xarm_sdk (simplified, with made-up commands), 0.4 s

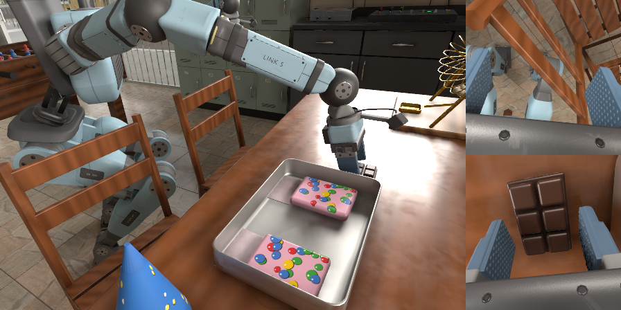R 666 -806 29, 21 -22 -95, -71 -71 1, 65. L 589 -73 160, 0 0 -100, 0 -100 0, 94. Camera 285 -1269 381, 20 84 -50, 96 -26 -6
right.set_servo_cartesian([666.4, -805.9, 29.2, 179.7, -17.8, -44.8])
right.set_gripper_position(588)
left.set_servo_cartesian([589.1, -72.8, 160.0, -180.0, 0.0, 0.0])
left.set_gripper_position(850)

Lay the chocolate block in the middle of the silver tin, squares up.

right.set_servo_cartesian([669.2, -808.1, 20.1, 179.8, -18.0, -44.8])
left.set_servo_cartesian([588.8, -72.4, 160.2, -180.0, 0.0, 0.0])
